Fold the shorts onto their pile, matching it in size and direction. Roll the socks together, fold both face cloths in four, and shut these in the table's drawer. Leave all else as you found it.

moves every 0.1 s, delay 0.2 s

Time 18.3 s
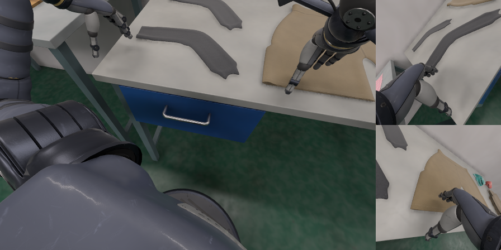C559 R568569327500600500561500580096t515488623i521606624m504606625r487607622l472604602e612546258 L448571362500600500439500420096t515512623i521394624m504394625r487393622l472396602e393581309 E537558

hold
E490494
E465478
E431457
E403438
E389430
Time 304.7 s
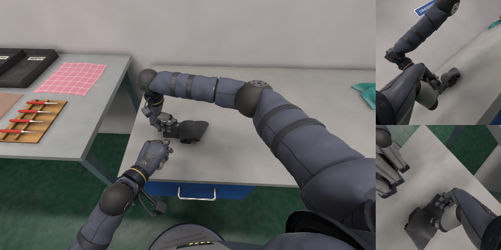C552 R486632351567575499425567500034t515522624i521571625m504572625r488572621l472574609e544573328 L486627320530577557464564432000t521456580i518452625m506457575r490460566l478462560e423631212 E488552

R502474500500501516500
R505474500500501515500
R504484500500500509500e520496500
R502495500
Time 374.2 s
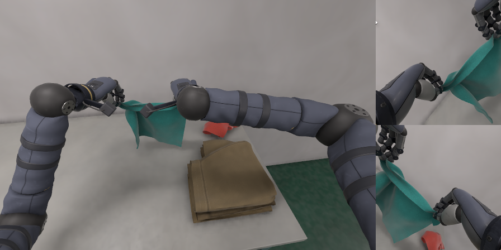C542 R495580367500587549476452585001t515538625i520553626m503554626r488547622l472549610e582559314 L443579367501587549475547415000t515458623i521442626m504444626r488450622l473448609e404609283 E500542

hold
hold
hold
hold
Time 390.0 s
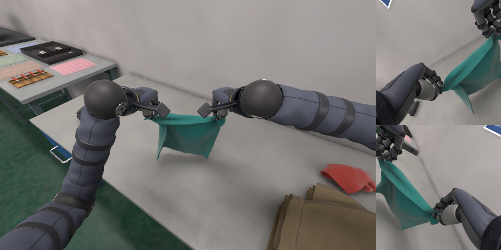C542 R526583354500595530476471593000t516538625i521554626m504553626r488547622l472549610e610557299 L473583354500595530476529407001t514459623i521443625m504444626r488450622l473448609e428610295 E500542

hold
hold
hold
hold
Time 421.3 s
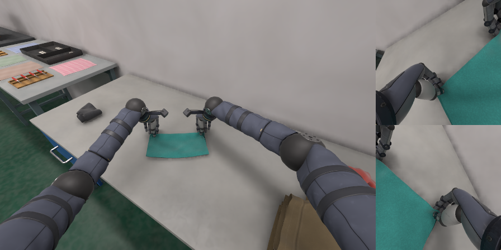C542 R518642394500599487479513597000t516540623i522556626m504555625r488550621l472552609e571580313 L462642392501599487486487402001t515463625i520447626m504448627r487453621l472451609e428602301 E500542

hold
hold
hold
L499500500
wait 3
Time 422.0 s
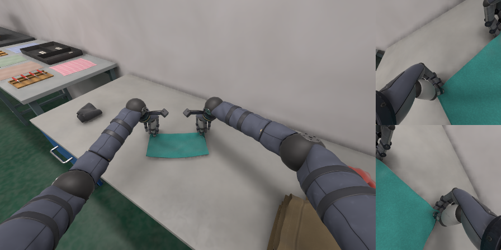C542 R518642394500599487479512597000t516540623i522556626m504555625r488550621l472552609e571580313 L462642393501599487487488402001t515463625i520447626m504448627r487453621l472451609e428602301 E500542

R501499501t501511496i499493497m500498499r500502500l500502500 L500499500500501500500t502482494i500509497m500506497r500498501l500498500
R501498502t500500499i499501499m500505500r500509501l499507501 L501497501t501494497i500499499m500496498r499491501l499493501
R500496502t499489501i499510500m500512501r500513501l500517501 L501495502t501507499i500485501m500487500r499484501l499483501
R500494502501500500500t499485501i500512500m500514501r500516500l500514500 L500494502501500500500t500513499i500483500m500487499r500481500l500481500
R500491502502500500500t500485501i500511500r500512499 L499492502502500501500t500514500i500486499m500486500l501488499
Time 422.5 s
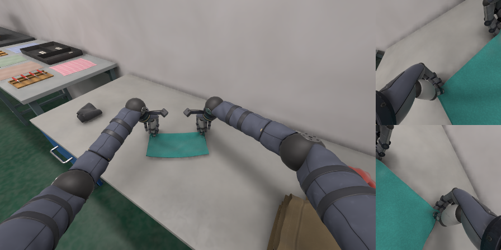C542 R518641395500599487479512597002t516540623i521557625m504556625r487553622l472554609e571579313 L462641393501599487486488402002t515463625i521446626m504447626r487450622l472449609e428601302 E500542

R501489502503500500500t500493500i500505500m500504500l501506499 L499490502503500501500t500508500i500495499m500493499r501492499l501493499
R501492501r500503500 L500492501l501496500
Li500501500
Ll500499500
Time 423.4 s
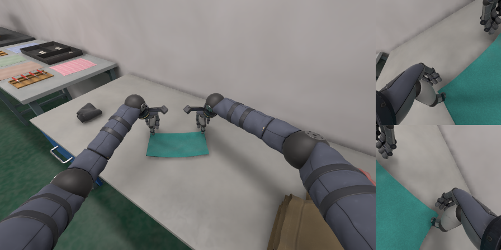C542 R518637396500600490479509597030t515524624i521570625m504569625r487570622l472572609e572578313 L462637394500600490486491401032t515477624i521430626m504429625r488429621l472427609e427601302 E500542

R513478490505502500500 L499480493505514500500
R515480489504502500500 L499483493505515500500l500499500
R517484489503502500500 L499488493504515499500
R518486490 L501491493502516499500
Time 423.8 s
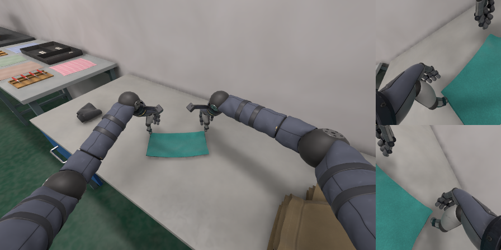C542 R522629393500600497481503598032t515524624i521570625m504570625r487571622l472573609e582574312 L461630392500600496470497405055t515488624i521418626m504418625r488417621l472415609e423601300 E500542

R520488490 L503492491500516499500
R522490490500501500500 L505493490500516499500
R523491490 L506494489500516500500
R523491490 L507494488501516500500
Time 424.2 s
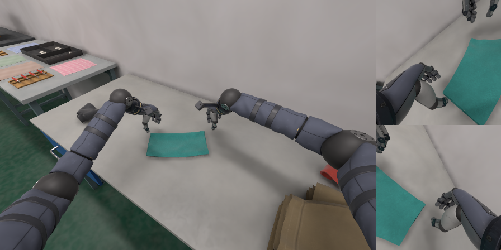C542 R530623389500600500483500599032t515524624i521570625m504570625r487571622l472573609e593572308 L462626389501600500448500414056t515489624i521418626m504417625r488417621l472415609e419600299 E500542

R523492490499501500500 L508495488500516499500
R523492490e519494489 L508497489500516499500
R521493490500501500500e519491489 L509498490500516499500
R519493490e517494489 L510499491500516500500
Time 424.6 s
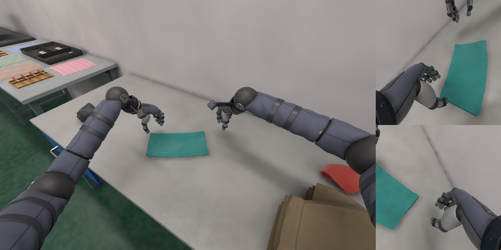C542 R541619384500600500485500599032t515524624i521570625m504570625r487571622l472573609e602571303 L465623384501600501429501430056t515489624i521418626m504417625r488417621l472415609e417600299 E500542

R518492489 L511500492500516500500
R516492488 L512500492500516499500
R514492487 L512502492500516499500
R513492486 L512503493500516500500
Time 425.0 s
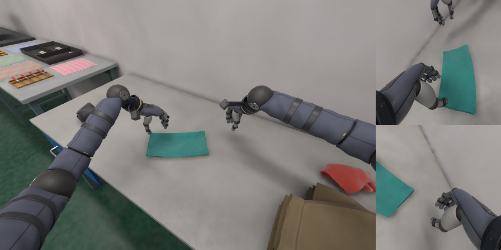C542 R548616380500600500486500599032t515524624i521570625m504570625r487571622l472573609e610568298 L469622380502600501415502447056t515489624i521418626m504417625r488417621l472415609e418598300 E500542

R512493486 L512504493500516500500
R510493485 L513505493500516500500
R509493485 L513505493500516500500
R507495488 L511505494500512499500
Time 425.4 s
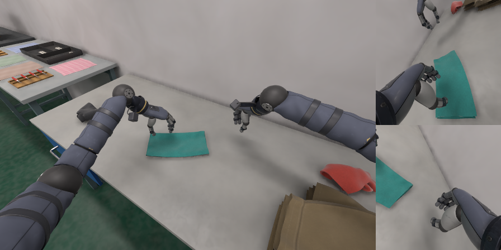C542 R555612374500600500486500599032t515524624i521570625m504570625r487571622l472573609e617567292 L475624376502600500404502473056t515489624i521418626m504417625r488417621l472415609e422597303 E500542

R504497492 L507504496500508499500
R501498496 L504502498500504500500
hold
hold
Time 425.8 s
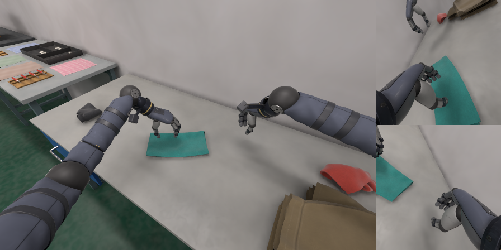C542 R558610368500600500486500599032t515524624i521570625m504570625r487571622l472573609e620566288 L479626374503600500400503492056t515489624i521418626m504417625r488417621l472415609e426596304 E500542

hold
R500500499 L503503502
L506507503500501500500
L511511505
L514514506500501500500
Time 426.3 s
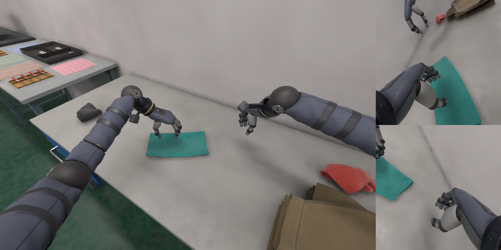C542 R558610368500600500486500599032t515524624i521570625m504570625r487571622l472573609e621566288 L480626374503600500400503493056t515489624i521418626m504417625r488417621l472415609e427596305 E500542

L515516506
L515516506501501500500
L512512505
L507507503
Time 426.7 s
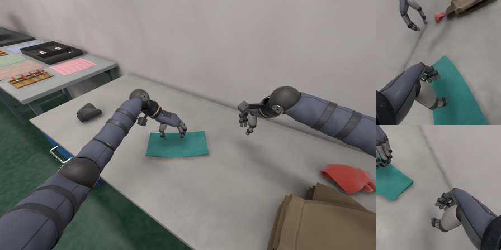C542 R558610368500600500486500599032t515524624i521570625m504570625r487571622l472573609e621566288 L486633377503600499400503494056t515489624i521418626m504417625r488417621l472415609e433595306 E500542

L503503501
L501501501
L500500500500501500500
hold
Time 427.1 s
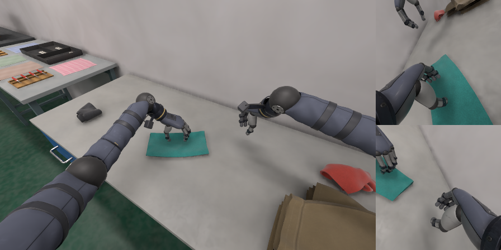C542 R558610368500600500486500599032t515524624i521570625m504570625r487571622l472573609e621566288 L489636378503600500400503495056t515489624i521418626m504417625r488417621l472415609e437595307 E500542

L500500500
hold
L500501500
L500505500
L500510500500499500500
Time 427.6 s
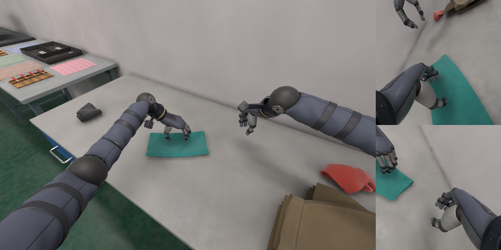C542 R558610368500600500486500599032t515524624i521570625m504570625r487571622l472573609e621566288 L490637378503600500400503496056t515489624i521418626m504417625r488417621l472415609e437594307 E500542

L500512500
L500512499
L500507499
hold
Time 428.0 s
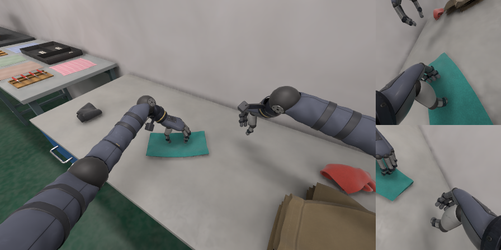C542 R558610368500600500486500599032t515524624i521570625m504570625r487571622l472573609e621566288 L490640378503600500400503495056t515489624i521418626m504417625r488417621l472415609e438595307 E500542

hold
hold
L500501500
L500502500
L501503500
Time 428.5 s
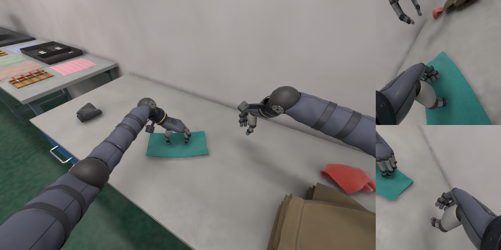C542 R558610368500600500486500599032t515524624i521570625m504570625r487571622l472573609e621566288 L490642378503600500400503495056t515489624i521418626m504417625r488417621l472415609e438596307 E500542

L500504500
L500504500
hold
L500503500
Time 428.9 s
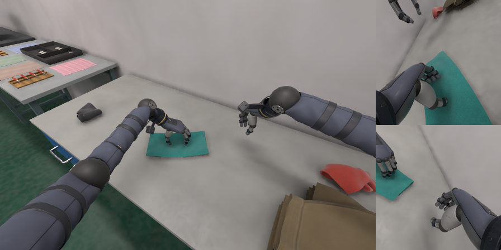C542 R558610368500600500486500599032t515524624i521570625m504570625r487571622l472573609e621566288 L490643378503600500400503495056t515489624i521418626m504417625r488417621l472415609e439596307 E500542

L500504500
Lm500500501
hold
Lt500499500
hold
Lt500498500
Lt500494500i500505500m500505500r500505500l500505500
hold
Li500505500m500505500r500505500l500504500
L500504499t500495500i500505500m500506500r500505500l500505500
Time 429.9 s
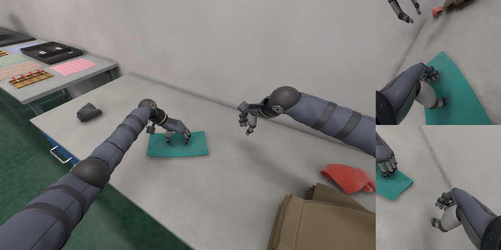C542 R558610368500600500486500599032t515524624i521570625m504570625r487571622l472573609e621566288 L490643379503600500400503495053t515488624i521420626m504420626r488420621l472418609e439596307 E500542

L501503499i500505500r500505500
Lt500495500i500506500m500506500r500505500l500505500
L500504500i500506500m500506500r500505500l500505500
L500504500t500495500i500506500m500506500r500505500l500505500
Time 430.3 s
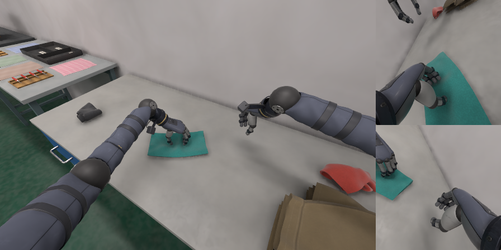C542 R558610368500600500486500599032t515524624i521570625m504570625r487571622l472573609e621566288 L490643378503600501400503495044t515485624i521426626m504426626r488426621l472424609e439596307 E500542

Lt500495500i500506500m500506500r500505500l500505500
L500504500t501494500i500506500m500506500r500505500l500505500
Lt501494500i500506500m500506500r500505500l500505500
Lt501493500i500507500m500506500r500505500l501506500
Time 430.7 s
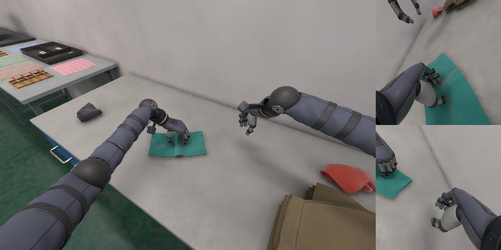C542 R558610368500600500486500599032t515524624i521570625m504570625r487571622l472573609e621566288 L491643379503600501400503495035t514483625i521432626m504433626r488432621l472430609e439596307 E500542

Lt500493500i500507500m500506500r500505500l501506500
Lt500493500i500507500m500506500r500505500l500506500
Lt500492500i500507500m500506500r500505500l500505500
Lt500492499i500507499m500506499r500505500l500505500
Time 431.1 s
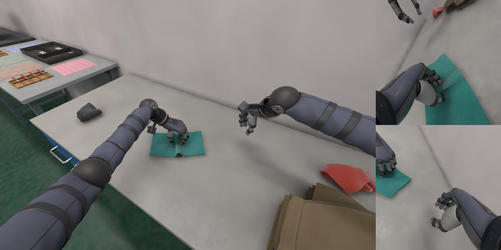C542 R558610368500600500486500599032t515524624i521570625m504570625r487571622l472573609e621566288 L491643379503600501400503495022t515478625i521440626m504440626r488439622l473438609e439596307 E500542

Lt500491499i500508499m500506499r500505500l500506500
Lt500493499i500507499m500506500r500505500l500506500
Lt500496500i500507499m500505500r500505500l500506500
L498503499i500502499m500506499r500505500l500506500
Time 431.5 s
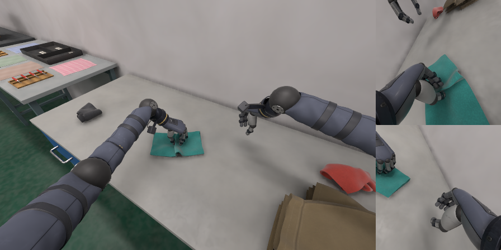C542 R558610368500600500486500599032t515524624i521570625m504570625r487571622l472573609e621566288 L491643379503600501400503495012t514473625i521447626m504446626r488445622l472445610e439596307 E500542

L497499499t501492499i500504499m500502499r500506500
L497494500499500501500t501485497i499507498m500503498
R499500501 L496487500t502479494i499512496m501505497
L497481499t502478493i498513495m501507497
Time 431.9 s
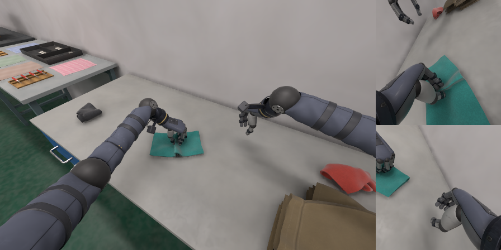C542 R558610368500600500486500599032t515524624i521570625m504570625r487571622l472573609e621566288 L491642378503600500400503495009t515472625i521448626m504449626r487451622l472451610e439596307 E500542

L498480499
R500499499 L500480500i499512495
L499480500t503479493i500513495
R501500500 L499480499
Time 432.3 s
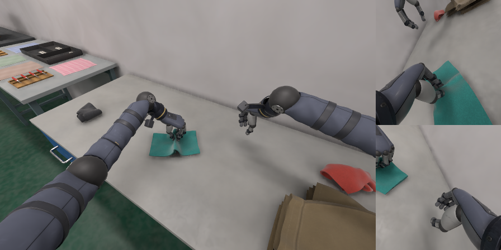C542 R558610368500600500486500599032t515524624i521570625m504570625r487571622l472573609e621566288 L490636378502600500400502495005t514469625i520449626m504449626r487452622l472452610e437595307 E500542

L498480499m500507497
L498480500t502478493
L499480500
L499480499
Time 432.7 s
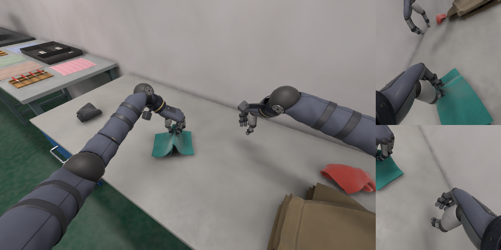C542 R558610368500600500486500599032t515524624i521570625m504570625r487571622l472573609e621566288 L489625378502600500400502495004t515469625i522450626m504450626r487452622l472452610e436592308 E500542

L499481499
L499481500
L499480500
L499482499
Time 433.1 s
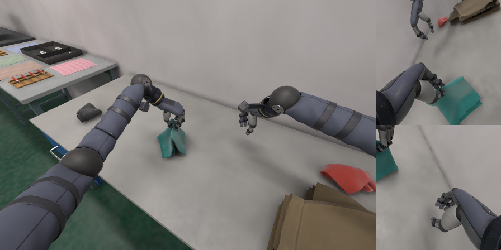C542 R558610368500600500486500599032t515524624i521570625m504570625r487571622l472573609e621566288 L489617378502600500400502495004t515469625i522450626m503450626r487452622l472452610e435589310 E500542

L499486500
L499491500
hold
hold
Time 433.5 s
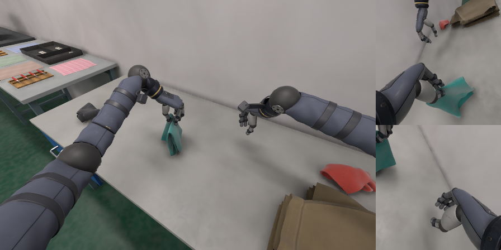C542 R559610368500600500486500599032t515524624i521570625m504570625r487571622l472573609e621566288 L488610378502600500400502495004t515469625i522450626m503450626r487452622l472452610e435586311 E500542

hold
hold
hold
hold
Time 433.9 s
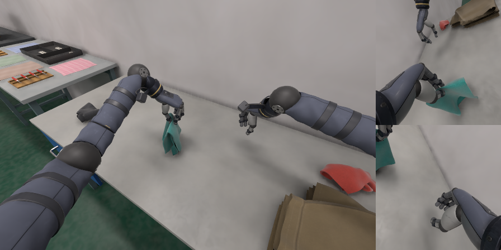C542 R559610368500600500486500599032t515524624i521570625m504570625r487571622l472573609e621566288 L488609378502600500400502495004t515469625i522450626m503450626r487452622l472452610e435585311 E500542

hold
hold
hold
hold
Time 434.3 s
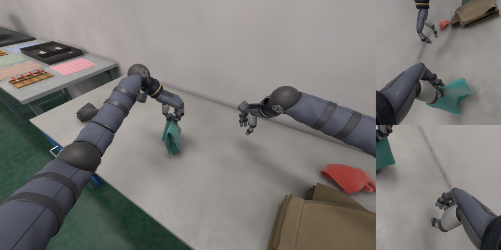C542 R559610368500600500486500599032t515524624i521570625m504570625r487571622l472573609e621566288 L488609378502600500400502495004t515469625i522450626m503450626r487452622l472452610e435585311 E500542

hold
hold
hold
hold
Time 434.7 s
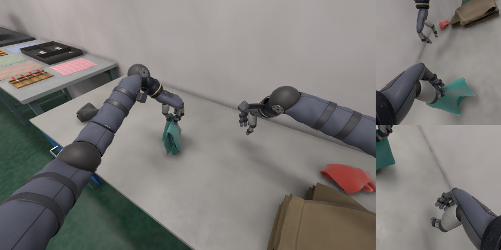C542 R558610368500600500486500599032t515524624i521570625m504570625r487571622l472573609e621566288 L488609378502600500400502495004t515469625i522450626m503450626r487452622l472452610e435585311 E500542

hold
hold
hold
hold
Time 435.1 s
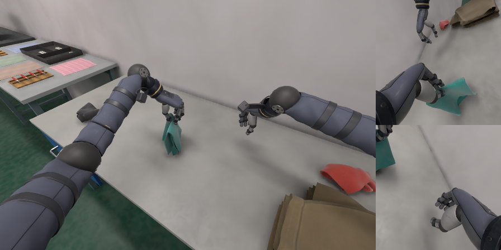C542 R558610368500600500486500599032t515524624i521570625m504570625r487571622l472573609e621566288 L488609378502600500400502495004t515469625i522450626m503450626r487452622l472452610e435585311 E500542

hold
hold
hold
hold
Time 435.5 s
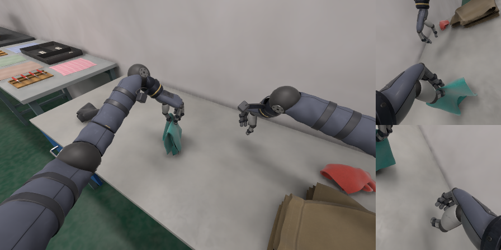C542 R558610368500600500486500599032t515524624i521570625m504570625r487571622l472573609e621566288 L488609378502600500400502495004t515469625i522450626m503450626r487452622l472452610e435585311 E500542

hold
L500499500
L499494500500499499500
L498489500500498499500
L495484501501496498500
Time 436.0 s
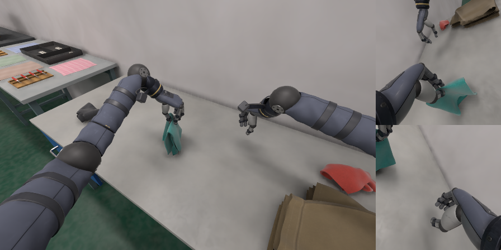C542 R558610368500600500486500599032t515524624i521570625m504570625r487571622l472573609e621566288 L488609378502600500400502495004t515469625i522450626m503450626r487452622l472452610e435585311 E500542

L492482502501493496500
L488488503501491495500
L485496503501491495500
L482502502501491495500m501507496
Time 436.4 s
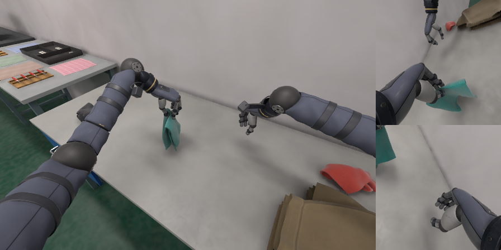C542 R558610368500600500486500599032t515524624i521570625m504570625r487571622l472573609e621566288 L486602379507600501401507487004t514469625i522450626m503450626r487452622l472452610e432585311 E500542

L482504500501491494500
L481506499501493495500
L480507498501495495500
L481510496501497496500
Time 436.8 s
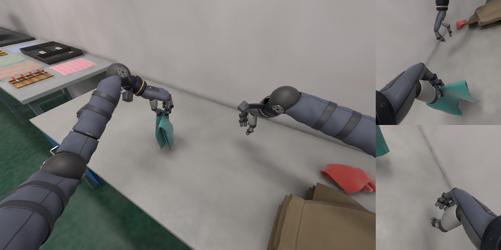C542 R558610368500600500486500599032t515524624i521570625m504570625r487571622l472573609e621566288 L479603379514599504404514475004t514469625i522450626m503450626r487452622l472452610e425590307 E500542

L482514495501499497500
L483517494501500497500
L484517494501500497500
L483517494500500497500
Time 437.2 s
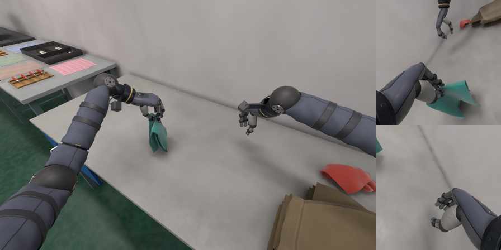C542 R559610368500600500486500599032t515524624i521570625m504570625r487571622l472573609e621566288 L471607378519598507407521470004t513469625i522450626m503449626r487452622l472452610e419596302 E500542

L484516494500500497500
L483516494501500498500e488507488
L484516494501500498500
L483517495501500498500
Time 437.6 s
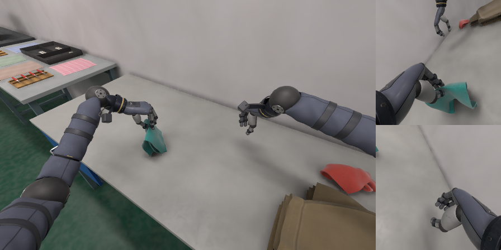C542 R559610368500600500486500599032t515524624i521570625m504570625r487571622l472573609e621566288 L463616375524597508408526470004t513469625i522450626m503449626r487452622l472452610e414602296 E500542

L484517495500500498500
L483516495500500498500
L483516494501500498500
L482515494501500497500
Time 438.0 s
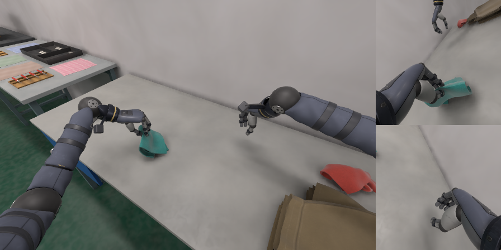C542 R559610368500600500486500599032t515524624i521570625m504570625r487571622l472573609e621566288 L456624373527596509409529471004t513469625i522450626m503449626r487452622l472452610e410605291 E500542

L482515494
L482515494501500498500
L482514494501500497500
L481514494501500497500
